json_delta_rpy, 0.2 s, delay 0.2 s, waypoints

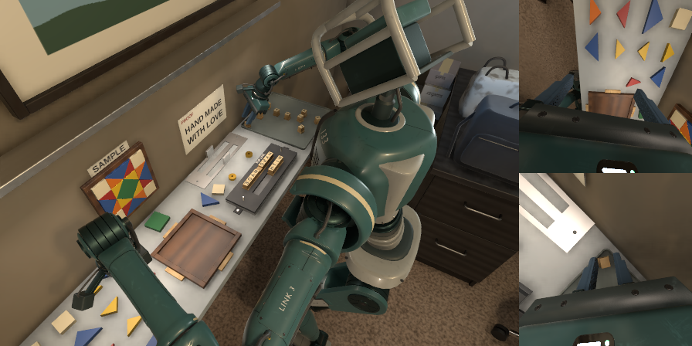R 533 -257 48, 38 17 -91, 82 -52 24, 29. L 335 484 164, 1 0 -100, 99 -16 1, 110. Base. Camera -19 585 802, 35 -59 -73, -87 -50 -1

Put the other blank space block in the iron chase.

{"right": {"position": {"x": 0.0, "y": 0.0, "z": -16.0}, "rotation": {"roll": -0.1, "pitch": 0.0, "yaw": -0.5}, "grip": 0.08}, "left": {"position": {"x": -0.2, "y": -0.1, "z": -0.7}, "rotation": {"roll": -0.1, "pitch": 0.1, "yaw": -0.3}}, "base": {"forward": -0.7, "left": 0.2, "turn_left": 0.0}}
